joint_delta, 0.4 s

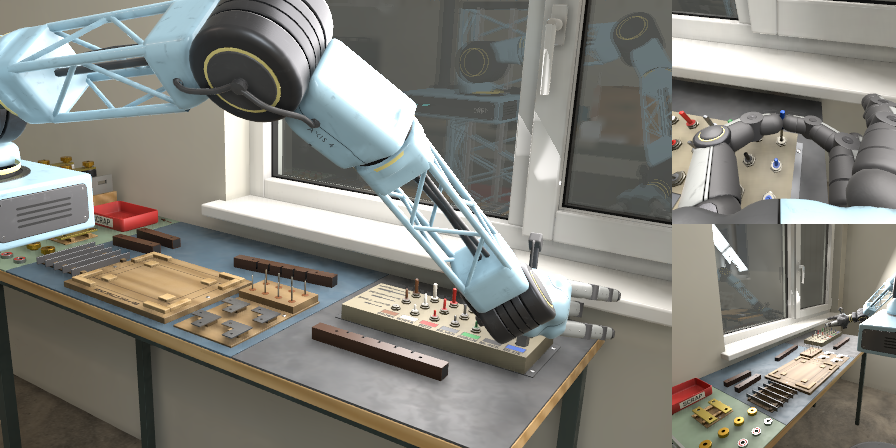R joints 88 76 37 81 63 40 -51, 641 -641 77, 94 13 -33, 14 -99 0, 0, tips 0 -14 158, 30 106 170, 0 8 161, -30 107 170. Torso joints 512. Camera -449 -945 509, 80 53 -27, 55 -83 2

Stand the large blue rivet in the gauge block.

R504500498502498503499501t500503498i500499500m500496498r500499501
